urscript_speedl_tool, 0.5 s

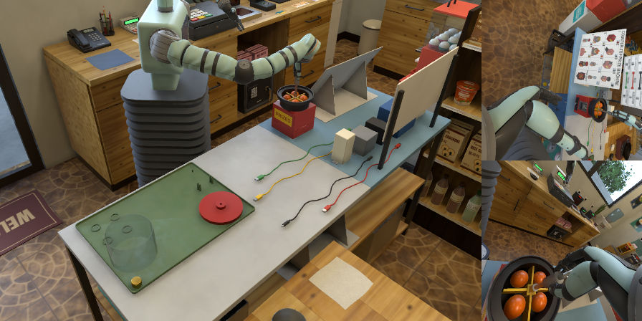R 251 794 1609, 0 100 0, -4 0 100, 21, tips 12 22 104, 20 56 105, 5 56 105. L -7 689 1992, 34 8 -94, -39 -89 -22, 81, tips 13 10 103, 18 -89 104, 3 -90 105. Base. Camera 1063, 0 62 79, 100 -1 0

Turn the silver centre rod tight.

speedl(in_tool([0.001, 0.000, 0.001, 0.00, 0.00, -0.04]), a=5) # right
rq_move(254) # right
set_thumb([0.002, 0.017, -0.005]) # right
set_index([0.000, -0.010, -0.003]) # right
set_middle([0.000, -0.009, -0.003]) # right
speedl(in_tool([0.001, -0.001, -0.001, 0.00, 0.00, 0.00]), a=5) # left
rq_move(0) # left
set_thumb([0.000, 0.000, 0.000]) # left
set_index([0.000, 0.000, 0.000]) # left
set_middle([0.000, 0.000, 0.000]) # left
set_base([0.000, 0.000, 0.000])
